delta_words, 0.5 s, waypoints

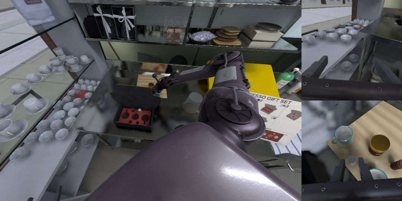R 1 635 605, -50 77 39, 62 1 78, 30. L -513 668 -62, -36 29 89, 93 4 36, 110. Base. Head -42 52. Camera 1577, 0 79 61, 100 0 0

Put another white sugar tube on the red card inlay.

R left 17 down 42 away 11 tipaway 0 open 16 L right 0 tipaway 0 B500500500 E500500
